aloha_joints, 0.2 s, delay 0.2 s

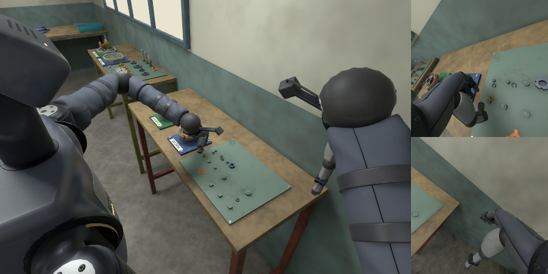R joints 100 60 -62 111 -101 98 -133, 506 -275 356, 0 0 -100, 100 0 0, 96, tips 15 -12 123, 21 106 124, 4 106 125, -13 107 122, -28 104 102. L joints 90 46 -110 110 48 -84 112, 546 251 44, 0 0 -100, -76 -65 0, 15, tips 17 -26 107, 18 -68 108, 6 -43 74, -10 -40 66, -21 -39 59. Torso joints 703. Base. Camera 131 -389 672, 45 67 -60, 83 -56 0
[1.575, 0.810, -1.913, 1.914, 0.832, -1.465, 1.962, 0.15, 0.017, -0.026, 0.107, 0.018, -0.068, 0.108, 0.006, -0.043, 0.074, -0.010, -0.040, 0.066, -0.021, -0.039, 0.059, 1.742, 1.045, -1.086, 1.937, -1.763, 1.715, -2.324, 1.00, 0.015, -0.012, 0.123, 0.021, 0.106, 0.124, 0.004, 0.106, 0.125, -0.013, 0.107, 0.122, -0.028, 0.104, 0.102, 0.703, 0.000, 0.000, 0.000]

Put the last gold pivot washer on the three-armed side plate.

[1.539, 0.767, -1.916, 1.884, 0.817, -1.475, 2.010, 0.16, 0.017, -0.026, 0.107, 0.018, -0.068, 0.108, 0.006, -0.043, 0.074, -0.010, -0.040, 0.066, -0.021, -0.039, 0.059, 1.738, 1.048, -1.087, 1.940, -1.764, 1.712, -2.323, 1.00, 0.015, -0.012, 0.123, 0.021, 0.106, 0.124, 0.004, 0.106, 0.125, -0.013, 0.107, 0.122, -0.028, 0.104, 0.102, 0.704, 0.000, 0.000, 0.000]
